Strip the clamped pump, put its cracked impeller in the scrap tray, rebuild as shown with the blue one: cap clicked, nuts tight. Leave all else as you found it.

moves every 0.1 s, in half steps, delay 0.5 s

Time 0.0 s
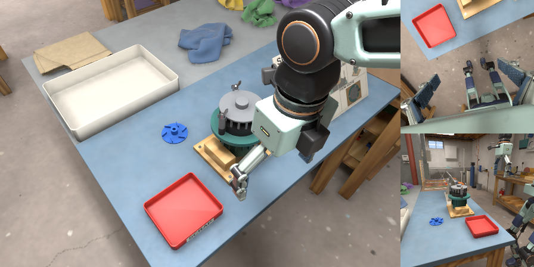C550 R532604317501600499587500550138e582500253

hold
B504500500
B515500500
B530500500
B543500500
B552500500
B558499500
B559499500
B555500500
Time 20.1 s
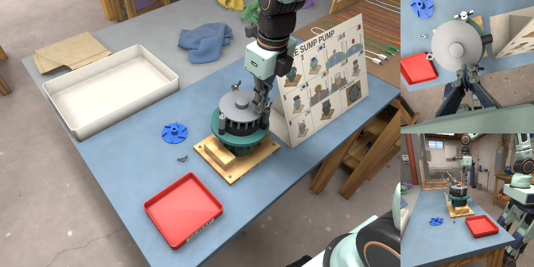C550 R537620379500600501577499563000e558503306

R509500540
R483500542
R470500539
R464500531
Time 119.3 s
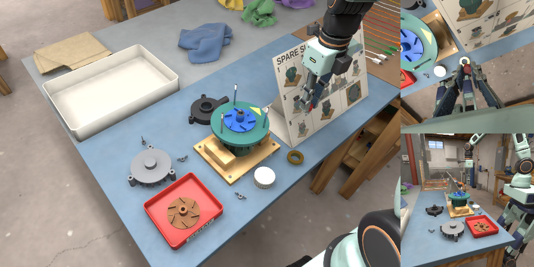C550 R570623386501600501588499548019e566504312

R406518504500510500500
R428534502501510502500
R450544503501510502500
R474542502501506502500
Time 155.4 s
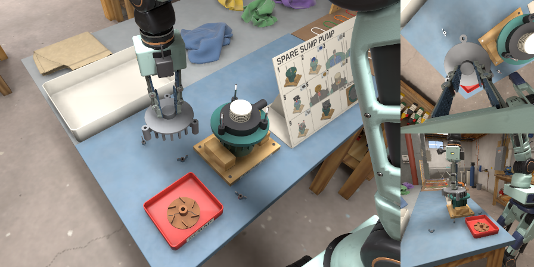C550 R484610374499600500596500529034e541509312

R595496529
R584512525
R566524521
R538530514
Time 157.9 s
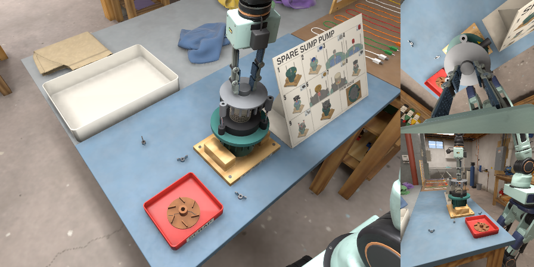C550 R527608387500600500596500529034e555505311

R500534500
R500518500
R500506500
hold
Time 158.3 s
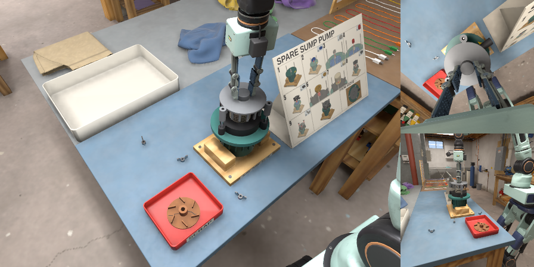C550 R527614387500600500596500529034e554505312

R500502500
hold
R500504500500500500513
hold
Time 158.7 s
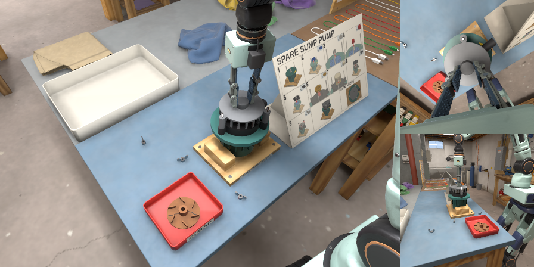C550 R527620387500600500596500529034e553507315

hold
R500500500
R500496500
R500478500500502500500
R497460499500506500500
R484452495500524500500
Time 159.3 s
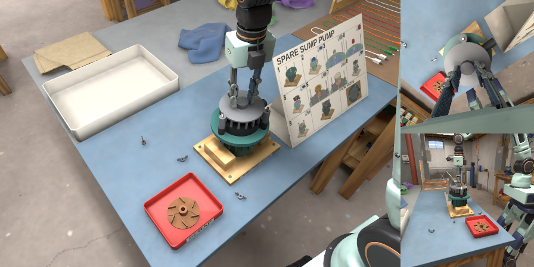C550 R527621387500600500596500529041e553507316

R466454490500544500487
R439468486500554500500
R415486482500556500500
R406512477498554501500
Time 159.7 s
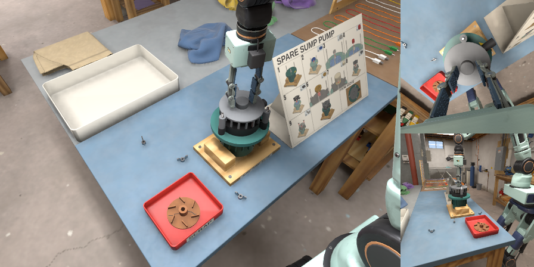C550 R527618387500600500596500528047e554506314

R409534478498554501500
R420552482500554500500
R427566483500554500500
R439578486501556502500
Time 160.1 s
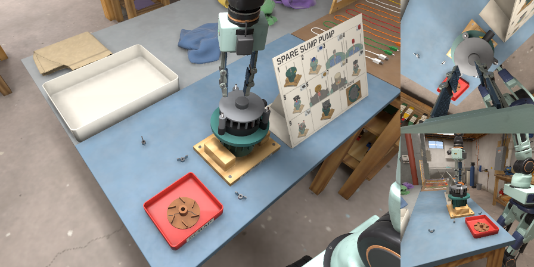C550 R519610385500600500600500500037e552505311

R450586489501556502500
R460592491499554503500
R467596492501554502500
R478596495501554502500
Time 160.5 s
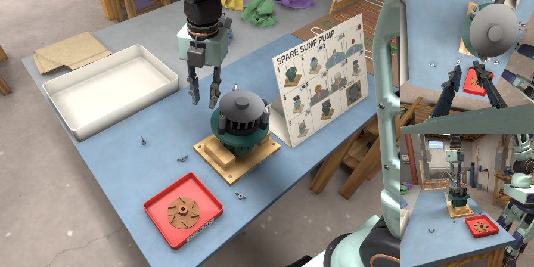C550 R499616381501600500591499459034e542509313

R484594495501556502500
R492584497501554502500
R495572498501554502500
R498552501501548502500
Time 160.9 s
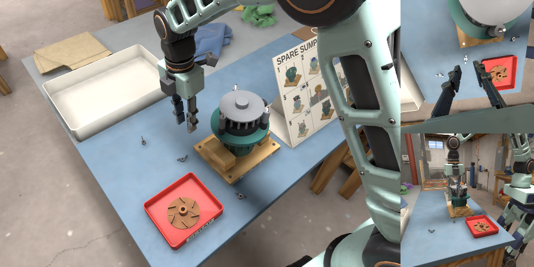C550 R487638378501600499563499422034e526519318

R500536500500540500500
R502518499500524500500
hold
R500500500
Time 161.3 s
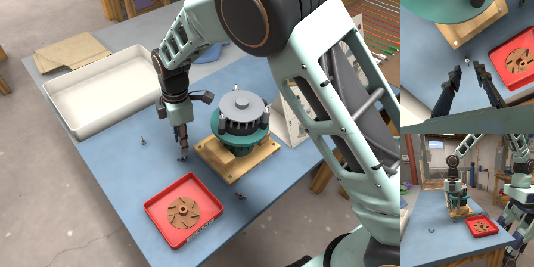C550 R484657377500600499525499403034e516528322

hold
R500504500
R500518500500494500500
R501532497500490500500
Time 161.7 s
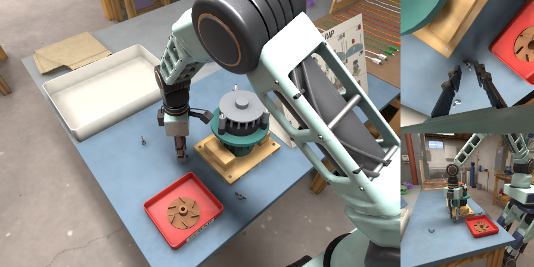C550 R484664377500600500500500400034e513531322

R499534498500492500500
R500526500
R500516500
hold
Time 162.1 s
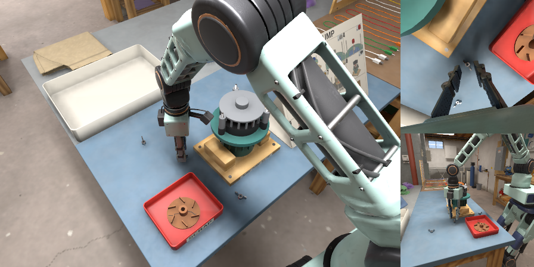C550 R484664377500600500501500400034e513532322

hold
R500500500500500500475
hold
hold
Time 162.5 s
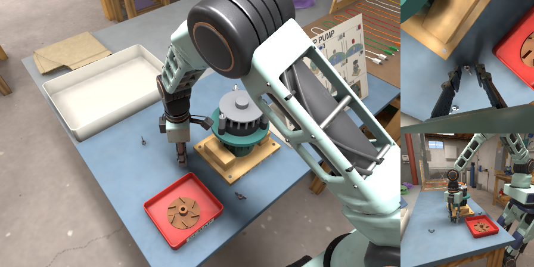C550 R484671376500600500506500400034e512535325

hold
hold
hold
R500500500500500500496
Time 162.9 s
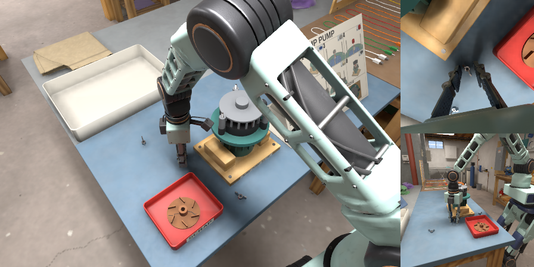C550 R484671376500600500506500400028e512536325

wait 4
R500476500500482500500
R502450499500460500500
R504422500500440500500
R507406501500426500500
R509396500500420500500
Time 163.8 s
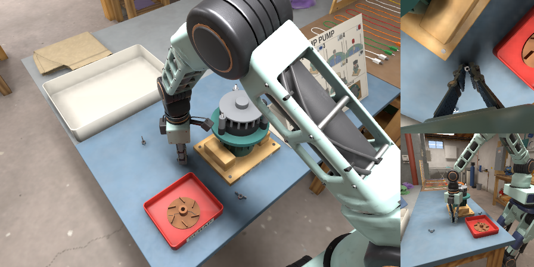C550 R484671376500600500506500400012e512536325

R515392499500418500500
R524394499499420498500
R531396500499420498500
R540400500499418498500
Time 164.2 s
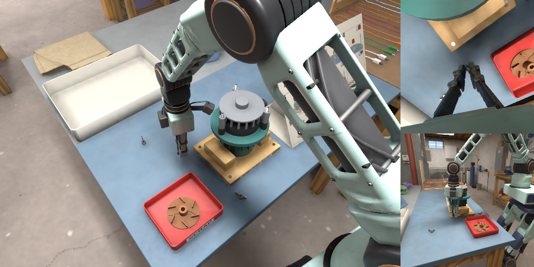C550 R484659376500600500540500408012e517529323

R551408499499420498500
R564420499499418498500
R575436498499418498500
R575466498499420498500
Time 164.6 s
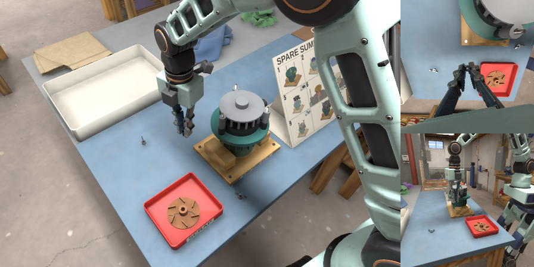C550 R488635376500600500586500449012e530517319

R567494500501422497500
R543516501501436497500
R516522501500456500500
R504516500500476500500
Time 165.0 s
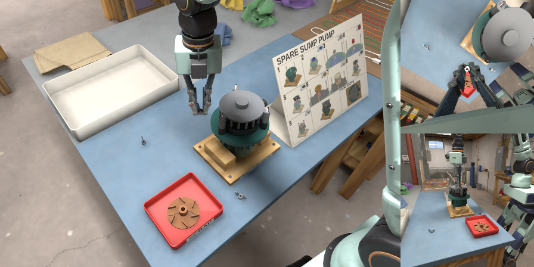C550 R503614376500600500598500517012e548506311

hold
hold
hold
hold
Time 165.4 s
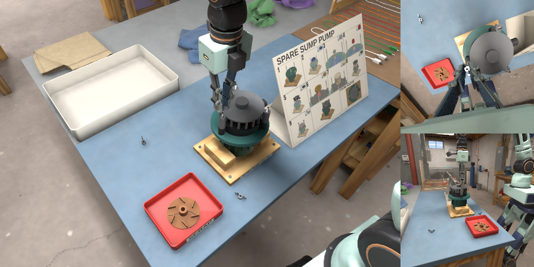C550 R513616376500600500579500561012e553504309

R500502500
R500506500
R500508500
R500508500
R500510500
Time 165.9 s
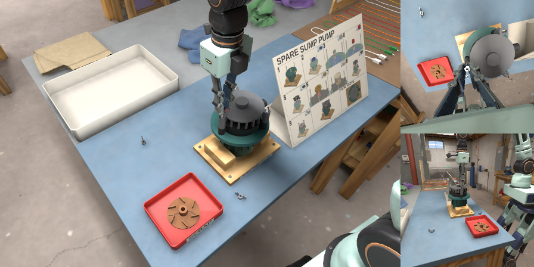C550 R513616376500600500577500563012e553504310

R500510500
R500510500
R500508500
R500508500
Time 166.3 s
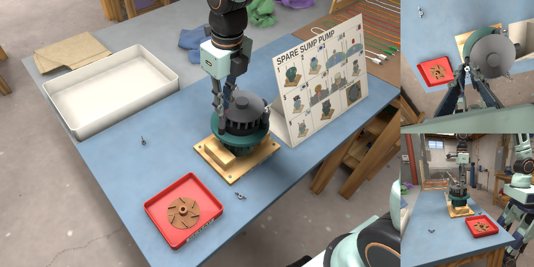C550 R513618376500600500577500563012e553505310

R500508500
R500506500
hold
hold
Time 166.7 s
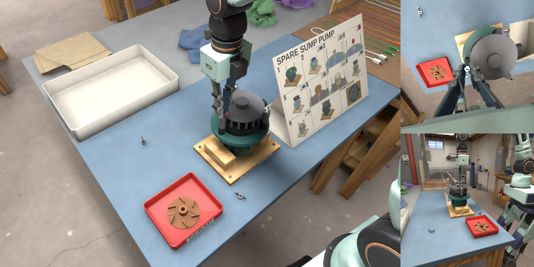C550 R513620376500600500577500563012e553505311

R500502500500546500500
R500502500498592501500
R500502500498610501500
R499502498498604501512
R499502498500564500500
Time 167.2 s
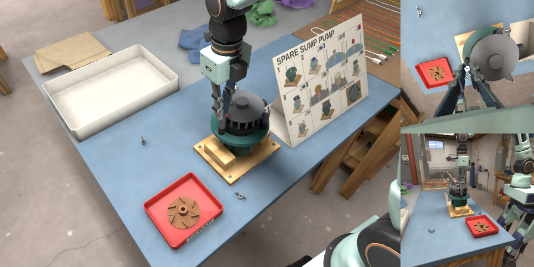C550 R513621376500600500577500563012e552505312

R500502500500522500500
hold
R500496500
R500476500
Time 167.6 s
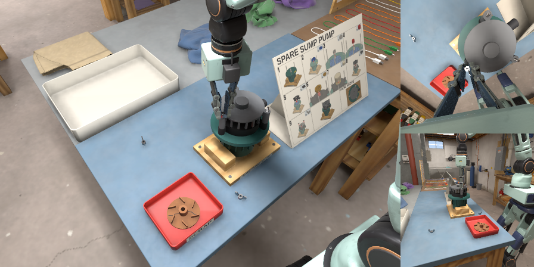C550 R513621376500600500599500514012e551505311

R496460500
R478470504
R459492507
R467502505
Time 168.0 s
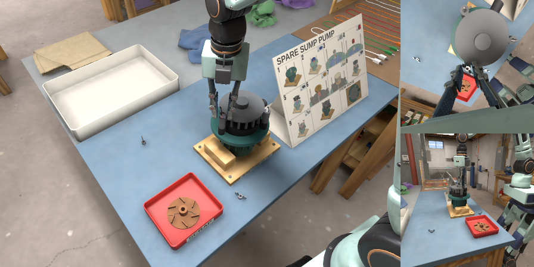C550 R513621376500600500599500485024e550505310

hold
hold
R500500500500500500475
hold
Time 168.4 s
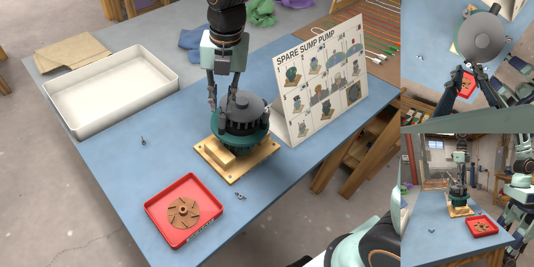C550 R511615377500600500599500485024e550505309

R500500500
hold
hold
hold
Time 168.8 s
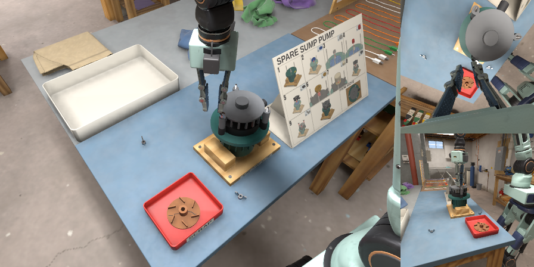C550 R507615377500600500599500485024e548506310

R500504500
R500520500
R502536504
R505528520500494500500
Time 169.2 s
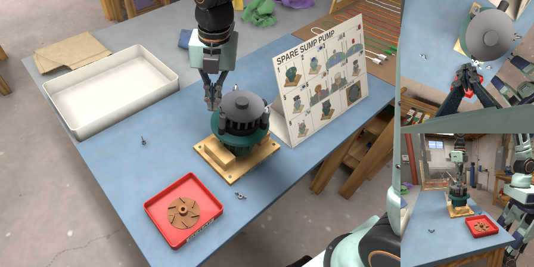C550 R507615377500600500599500485000e548506310

R513508531500488500500
R526500525500484500500
R539500512500484500500
R547500499500484500500
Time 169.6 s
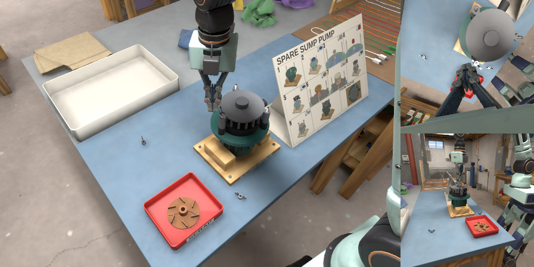C550 R507617377500600500599500485000e548506311

R547500492502484499500
R531500478502484499500
R513500462500484500500
R505500455500484500500
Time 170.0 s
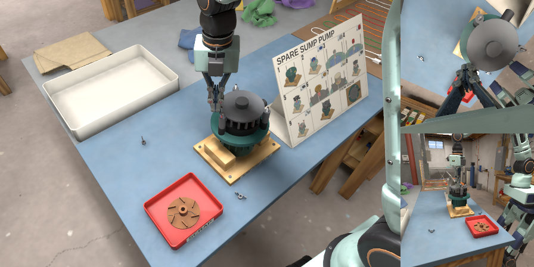C550 R511621382500600499600500495000e548508315

R499500453499484498500
R480498468499484498500
R462500481497484499500
R453500490500486500500
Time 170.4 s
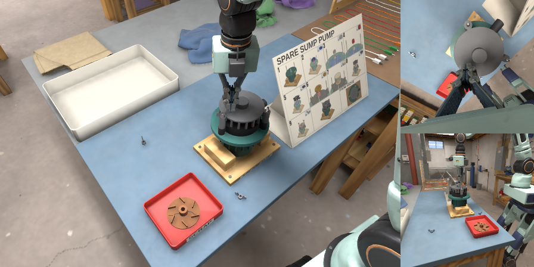C550 R519621379500600500600500507000e553505310

R453500495501484502500
R465500515500484500500
R477502534500484500500
R482500545501484502500
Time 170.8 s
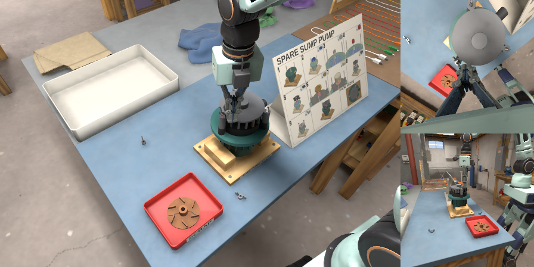C550 R518620371500600500599500517000e554503306

R491500545501486502500
R512500538500486500500
R530502530500484500500
R542500522501484502500
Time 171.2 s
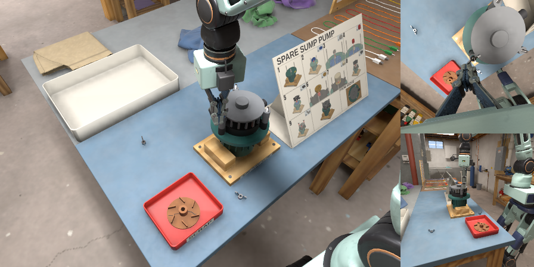C550 R508620372501600500595499530000e550506310

R546500515501484502500
R539500494502484499500
R530500474502484499500
R525500461499486498500
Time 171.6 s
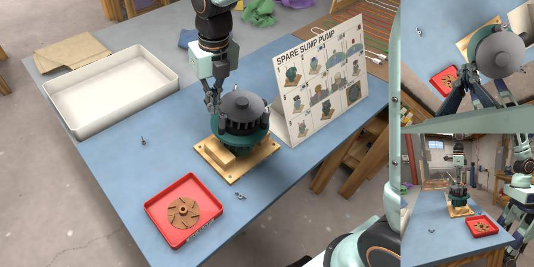C550 R507620380501600500592500540000e548508315

R520500459499486498500
R497500463500484500500
R478500464499484498500
R465502470499484498500
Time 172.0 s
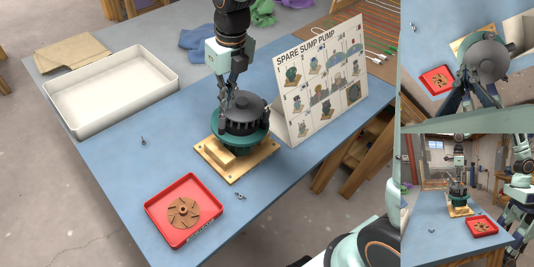C550 R517621382500600500585500552000e553506313

R459500476498484501500
R460500495500484500500
R464500518500484500500
R466500530498484501500
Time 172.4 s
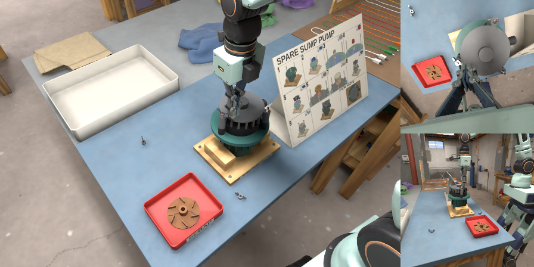C550 R519620374500600500579500561000e556504308

R469500537501484502500
R494500537501486502500
R514500538501486502500
R527500540500484500500
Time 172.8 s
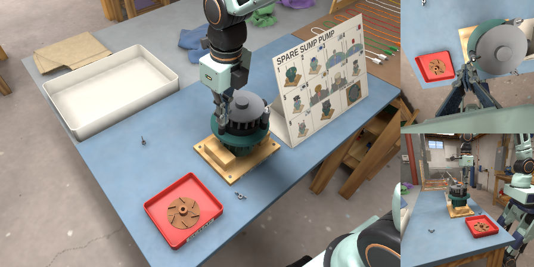C550 R512620370501600500572499570000e553504308

R533500535502484499500
R538500513502484499500
R539500489500484500500
R540500478500486500500
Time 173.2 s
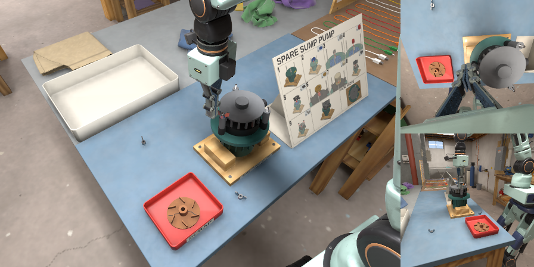C550 R506620377500600500563500578000e550507314

R538500472500486500500
R516498465499484498500
R496500460499484498500
R481502458499484498500
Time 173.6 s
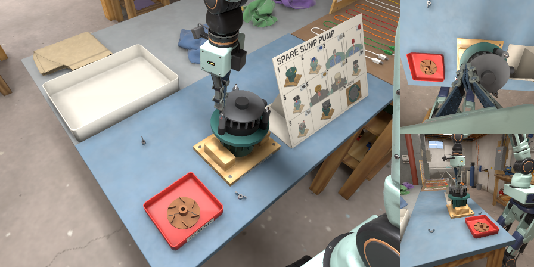C550 R514621382500600500551500586000e554507316

R477500458499484498500
R466500477500484500500
R460500500500484500500
R455500513498484501500
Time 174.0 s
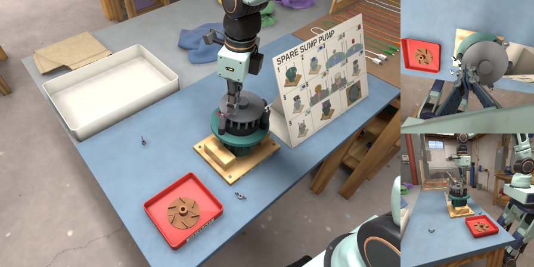C550 R520620377499600500543500590000e557504311

R456496515498486501500
R474480511500492500500
R496466506
R526472516
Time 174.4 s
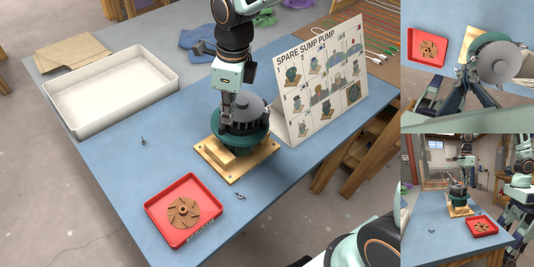C550 R514620370500600500530500595000e555504309

R543492528501500502534
R533500522
hold
hold
